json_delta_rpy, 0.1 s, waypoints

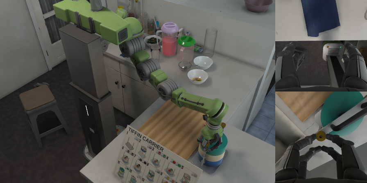R -46 -796 208, -1 0 -100, 83 -56 -1, 22, tips 19 -19 147, 18 19 146, -18 7 142, -18 -6 142. L 459 263 151, 0 0 -100, 0 -100 0, 126, tips 18 74 147, 18 -74 147, -18 -74 147, -18 74 147. Base. Camera -818 -1088 1253, 54 52 -66, 66 -75 -5

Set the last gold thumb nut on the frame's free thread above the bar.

{"right": {"position": {"x": -5.8, "y": 6.5, "z": 0.0}, "rotation": {"roll": 0.0, "pitch": 0.0, "yaw": -27.0}, "grip": 0.06, "thumb": {"thumb_x": 0.0, "thumb_y": 12.1, "thumb_z": -4.3}, "index": {"index_x": 0.0, "index_y": -15.9, "index_z": -5.6}, "middle": {"middle_x": 0.0, "middle_y": -4.6, "middle_z": -2.3}, "ring": {"ring_x": 0.0, "ring_y": 4.0, "ring_z": -2.3}}, "left": {"position": {"x": 0.1, "y": 0.5, "z": -0.2}, "rotation": {"roll": -0.1, "pitch": 0.0, "yaw": 0.0}}, "base": {"forward": 0.0, "left": -0.3, "turn_left": 0.0}}
